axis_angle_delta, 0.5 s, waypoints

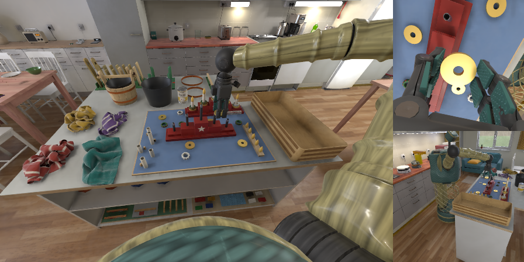R 624 -331 195, 0 0 -100, -97 23 0, 52. Base. Head -20 43. Camera 128 -29 592, 69 -25 -68, -34 -94 0

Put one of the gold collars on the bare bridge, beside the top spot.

position: 4.6 0.0 -1.1; rotation: 0.05 -0.96 -0.28 0.3; gripper: 5.1
base: 0.0 0.0 0.0
